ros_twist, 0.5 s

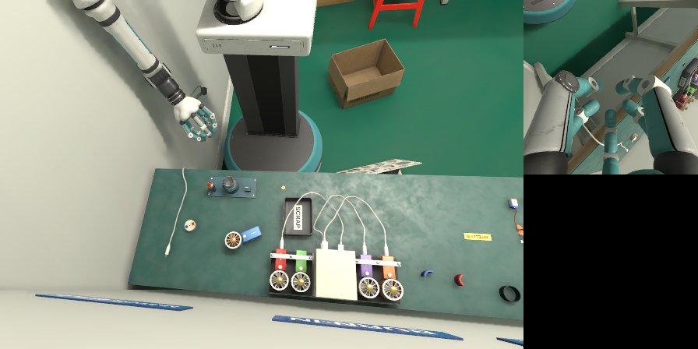R 299 -140 823, 36 52 -77, 88 9 47, 37, tips 0 -30 146, 23 -8 145, 15 20 146, -15 20 146, -24 -8 145. Base. Camera 775 255 1681, -36 -18 -92, -16 98 -13

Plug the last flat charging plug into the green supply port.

twist: {linear: {x: 0.086, y: -0.081, z: -0.114}, angular: {x: -0.26, y: -0.08, z: -0.07}}
gripper: {position: 0.040}
thumb: {thumb_x: 0.000, thumb_y: 0.005, thumb_z: -0.001}
index: {index_x: 0.000, index_y: -0.001, index_z: 0.001}
middle: {middle_x: 0.000, middle_y: 0.001, middle_z: 0.001}
ring: {ring_x: 0.000, ring_y: 0.002, ring_z: 0.001}
little: {little_x: -0.001, little_y: 0.001, little_z: 0.001}
cmd_vel: {linear: {x: 0.000, y: 0.000}, angular: {z: 0.000}}
